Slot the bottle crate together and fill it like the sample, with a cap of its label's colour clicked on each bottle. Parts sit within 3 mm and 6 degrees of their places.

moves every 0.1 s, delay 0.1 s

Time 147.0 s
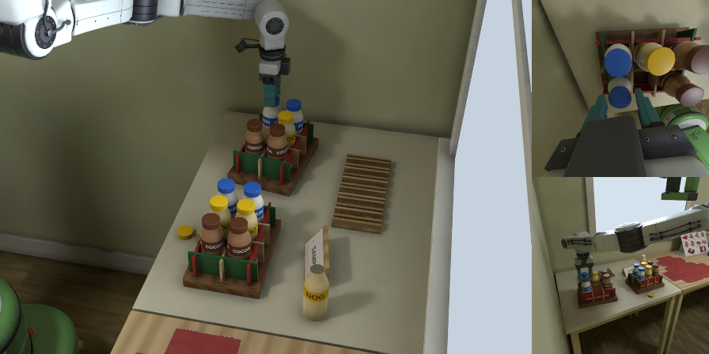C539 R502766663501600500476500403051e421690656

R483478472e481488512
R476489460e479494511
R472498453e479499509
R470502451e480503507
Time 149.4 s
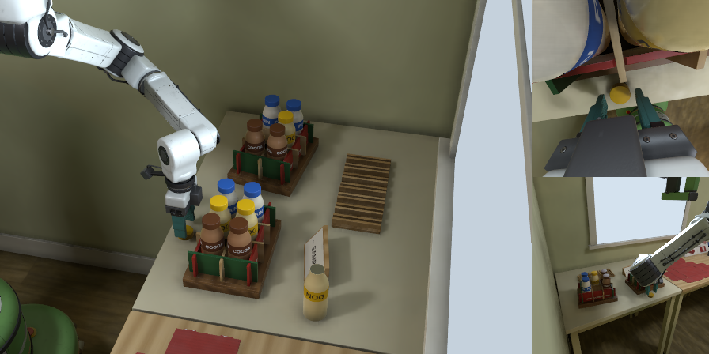C539 R448803575500600500477500403051e409722645

R500508500
R499516500500500500460
R499515500500500500460
R500508500500500500460
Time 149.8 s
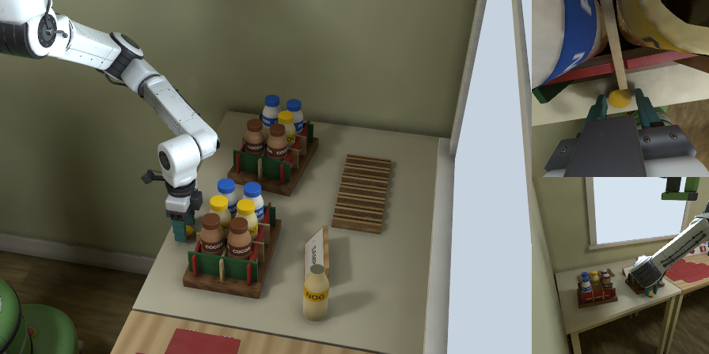C539 R448808575500600500476500403049e408724644

R500503500500500500460
R500500500500500500460
hold
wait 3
R500492500
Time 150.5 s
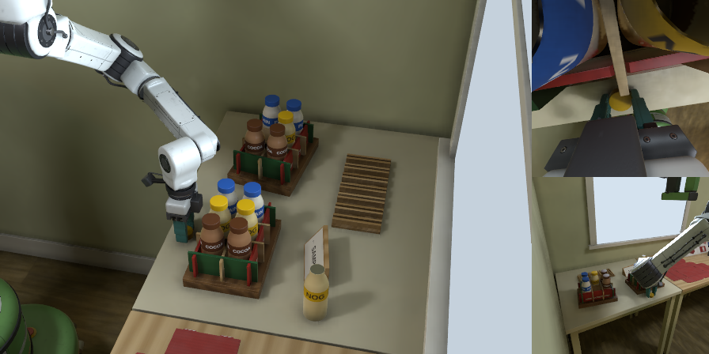C539 R448808575500600500476500403038e408724644

R500482500
R501467499
R502455499
R505448495e514481507
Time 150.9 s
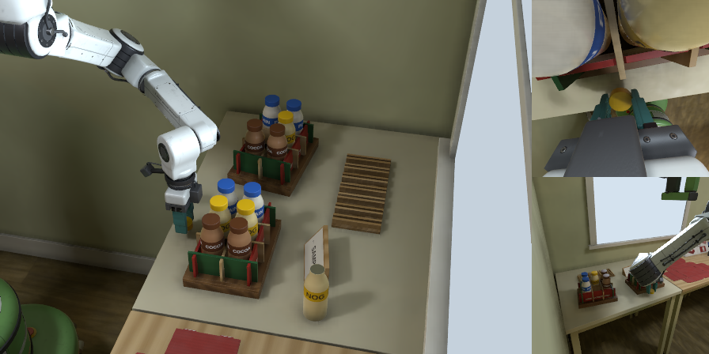C539 R449795575500600500477500403038e410720646

R509447492e520482503
R513447488e526484498
R517448486e529485494
R519450485e533483491
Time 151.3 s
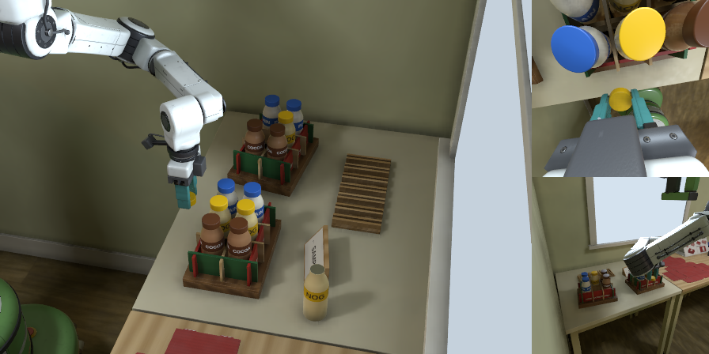C539 R454773571500600500477500403038e420713646

R521454483
R526464478
R532477473
R538491468
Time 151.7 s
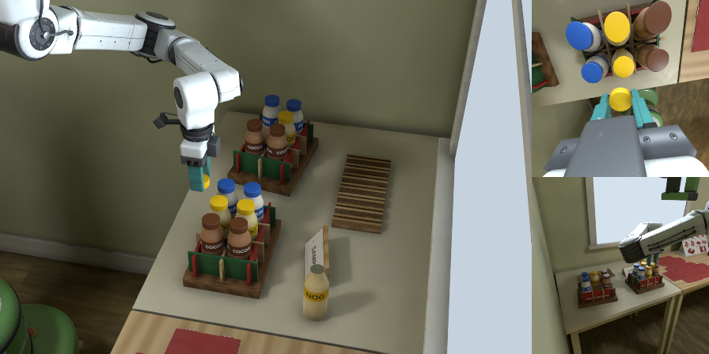C539 R465758562499600500476500403038e435707639

R542500465
R543504464
R544505464e532494461
R544506464e530492460
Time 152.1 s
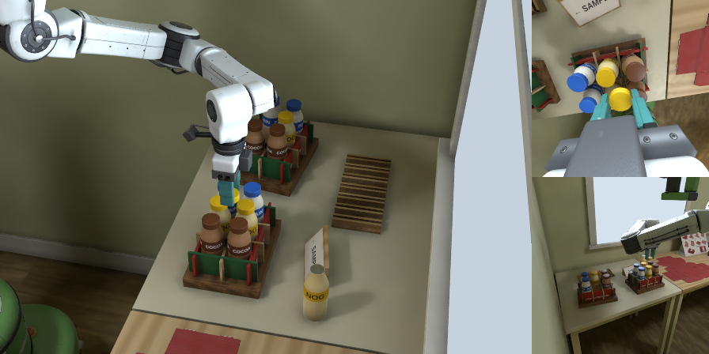C539 R483759547499600500477500403038e450706622

R544506464e527493458
R544507464e524494456
R544508464e522493454
R544509464e520492451
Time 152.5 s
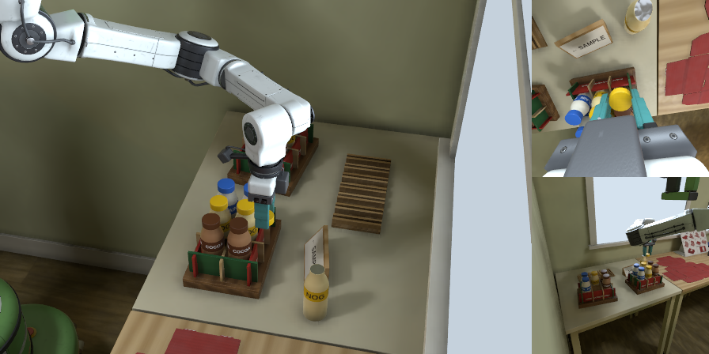C539 R501761531499600500476500403038e460703603

R544509465
R542510466
R539510469
R530507477
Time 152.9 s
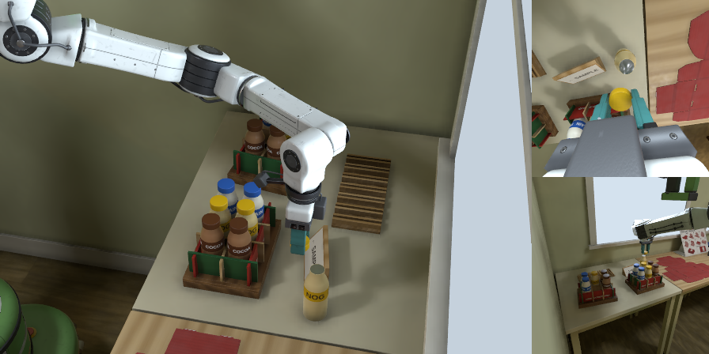C539 R518765517499600500476500403038e466699580

R520504485
R510502493
hold
hold
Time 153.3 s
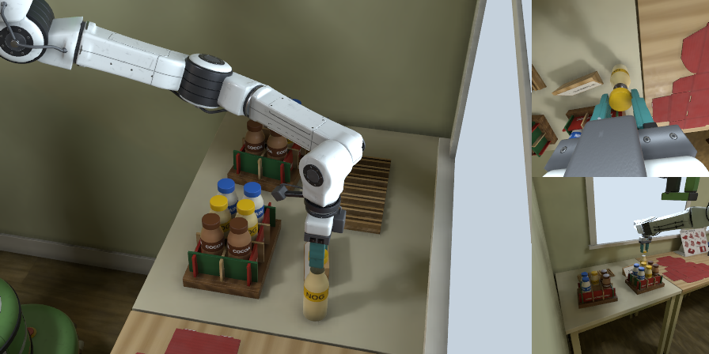C539 R524767513500600500476500403038e467697572

hold
R500512500
R500523500
R500524500
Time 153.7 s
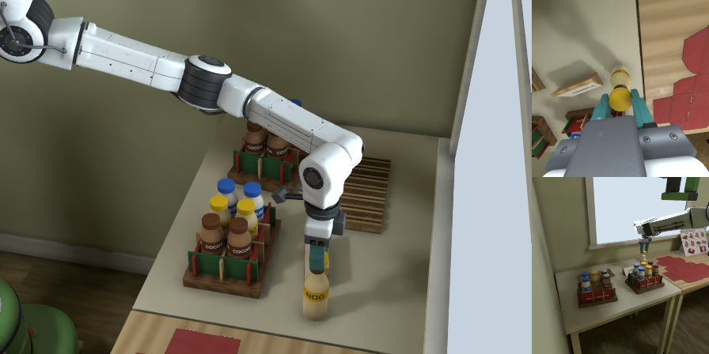C539 R524771513499600500476500403038e466700570

R500517500
R500514500
R499514500
R500511500
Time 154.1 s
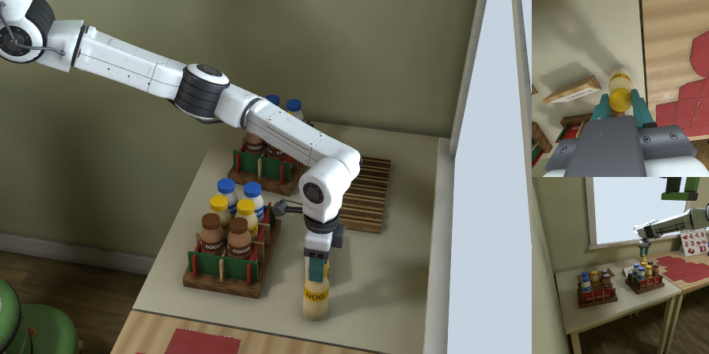C539 R524777513500600500477500403039e465702568

R499512501
R499512501
hold
hold
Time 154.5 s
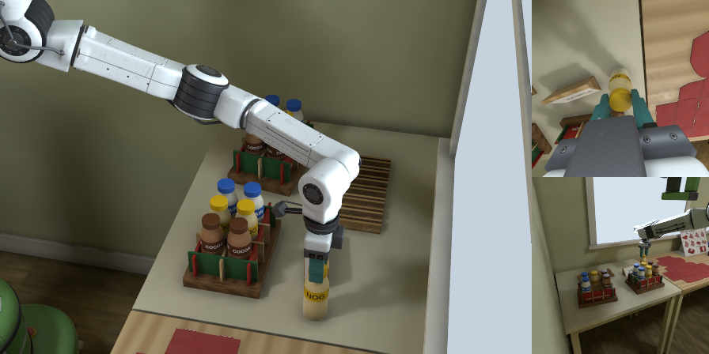C539 R524777513500600499476499403039e465702568

R500504501
R500493501e502494505
R500474501
R500454501
R498450509500498500500
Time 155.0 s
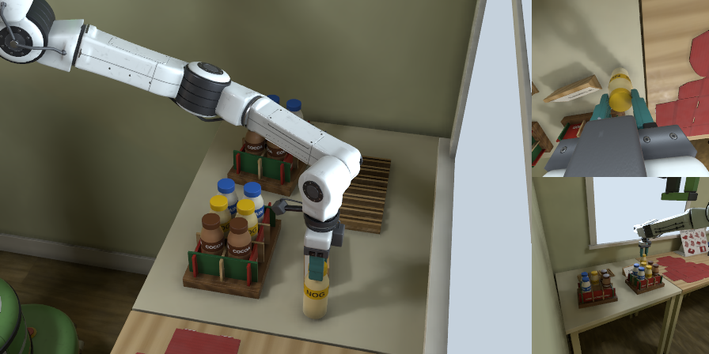C539 R524771513500600500476500403038e467698572

R496455519500497500500
R493465534500495500500e501489542
R490475545500494500500e497495549
R489482552500493501500e492499552
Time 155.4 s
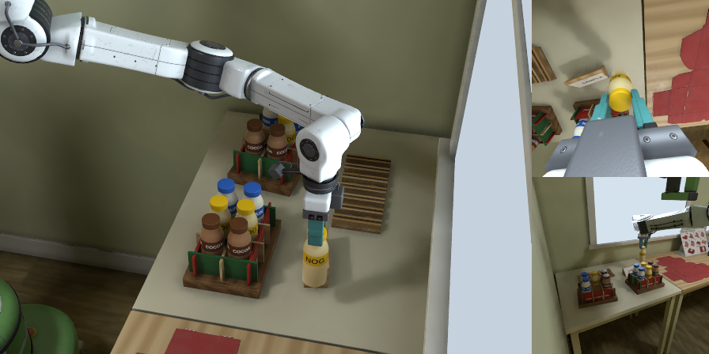C539 R522754523501600500482500402038e467694589

R488484554500493501500e488500551
R488484555500492501500e485499550
R489484555500492500500e483499547
R489484555501493500500e482497544
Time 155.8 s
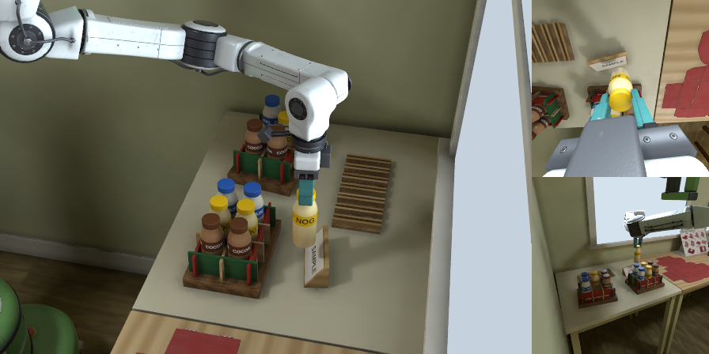C539 R517747546500600499493499400038e461694610

R489484554501493500500e480496542
R488484555500492501500e478496540
R488484554500492501500e476496538
R488484554500493500500e475495536
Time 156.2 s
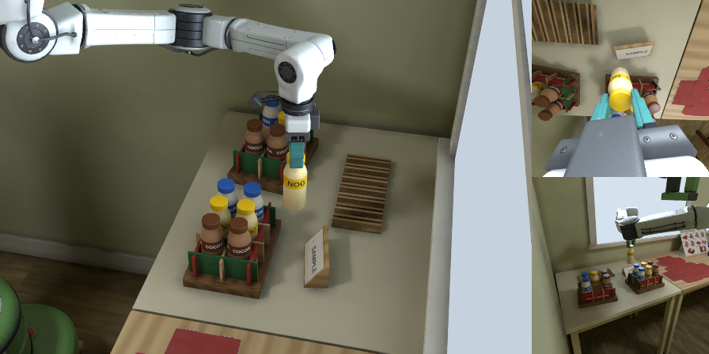C539 R513741570500600500504500400038e452692628

R489485554500493500500e474495534
R489484555500492500500e474494531
R489484554500492500500e474485531
R489484554500493500500e474479530
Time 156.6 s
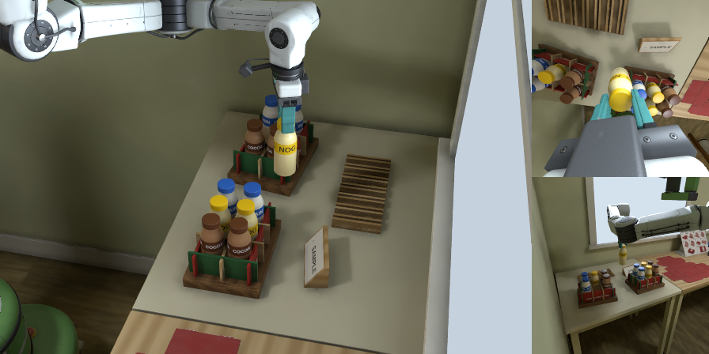C539 R508735593500600500515500401038e440689642

R488485554500493501500e474483526
R488485554500492501500e472490523
R489486554500492500500e472491521
R489488555500493500500e474492518
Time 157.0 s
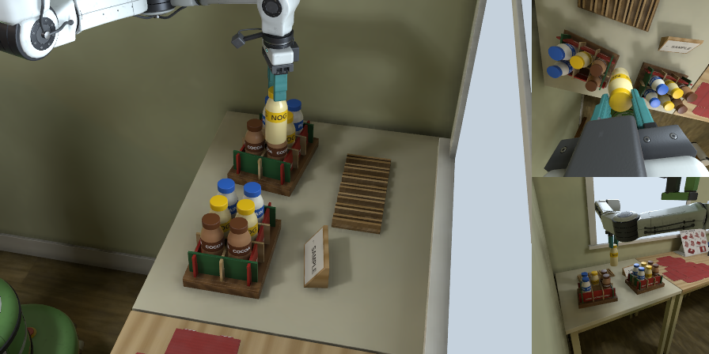C539 R503729616500600499526500403038e429683653

R489490555501493500500e474494516
R489495552501492500500e478495513
R490503547500493500500e481499510
R492519536500495500500e485508506
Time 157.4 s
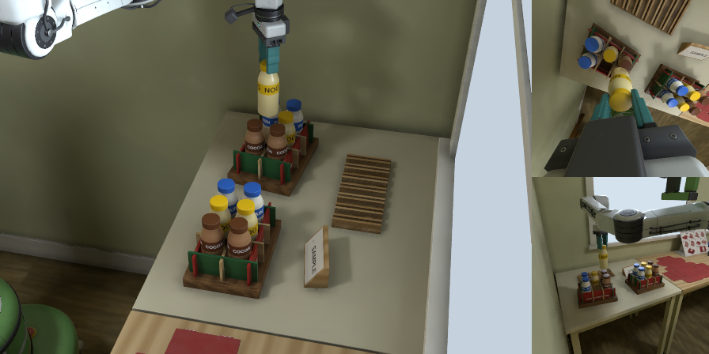C539 R499726639500600500536500407038e419682658

R495535524500497500500e488517502
R497546513501498500500e492522499
R498547508
R498537504
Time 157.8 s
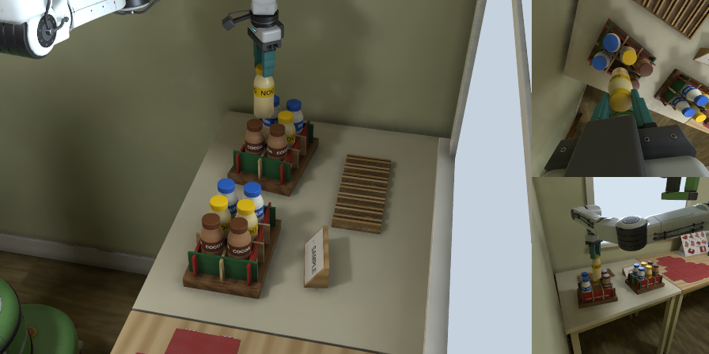C539 R497742648500600500540500409038e415690658

R499523502
R500510501
hold
R500498499
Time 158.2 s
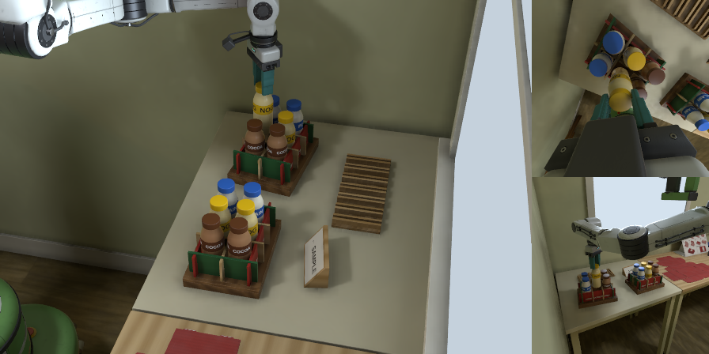C539 R497752649500600500540500409038e415694657

hold
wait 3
R499498500
hold
hold
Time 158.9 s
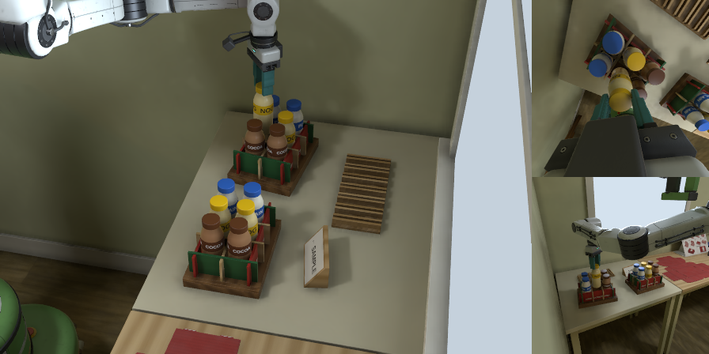C539 R497751649500600500540500408038e415694658

hold
R500508500
R500518501499499499500
R500524500
